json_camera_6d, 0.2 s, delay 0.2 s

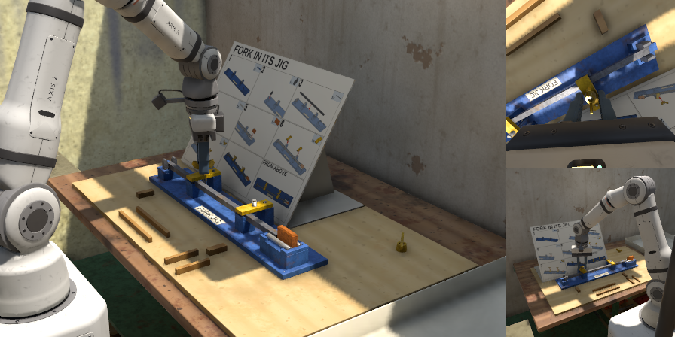R -107 -7 1497, 0 93 37, -16 -36 92, 27. Base. Camera 632, 0 -93 -37
{"arm": {"position": [-0.107, -0.007, 1.497], "rotation": [-0.987, 0.060, -0.151, -0.162, -0.361, 0.918], "gripper": 0.027}, "base": [0.000, 0.000, 0.000]}

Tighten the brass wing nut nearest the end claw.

{"arm": {"position": [-0.107, -0.007, 1.497], "rotation": [-0.987, 0.059, -0.150, -0.161, -0.361, 0.919], "gripper": 0.048}, "base": [0.000, 0.000, 0.000]}
